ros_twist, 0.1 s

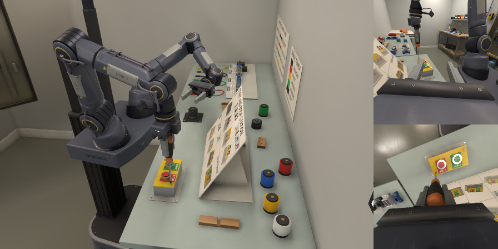R 425 -330 213, 0 0 -100, 7 100 0, 32. L 386 12 230, -25 -97 -8, -97 25 0, 56. Base. Camera 757 -1015 769, -31 80 -52, 94 33 -4

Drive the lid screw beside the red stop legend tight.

right_twist: {linear: {x: -0.004, y: 0.002, z: 0.005}, angular: {x: -0.04, y: 0.00, z: -1.80}}
right_gripper: {position: 0.000}
left_twist: {linear: {x: 0.000, y: 0.000, z: 0.000}, angular: {x: 0.00, y: 0.00, z: 0.00}}
left_gripper: {position: 0.056}
cmd_vel: {linear: {x: 0.000, y: 0.000}, angular: {z: 0.00}}
